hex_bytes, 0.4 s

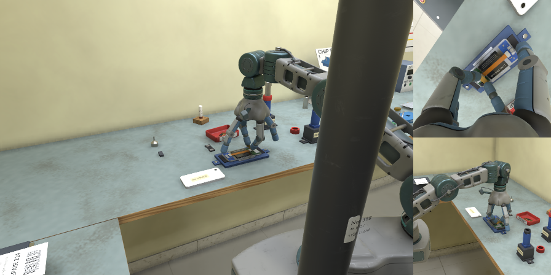R 134 419 846, 0 100 0, -40 0 92, 15, tips 0 -16 156, 99 0 155, 0 18 156, -98 0 155. Base. Camera 465, -1 42 91, 100 3 0

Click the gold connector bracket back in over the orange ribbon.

7F77FC847800800800FF7800800800800800800800800800800800800800800800
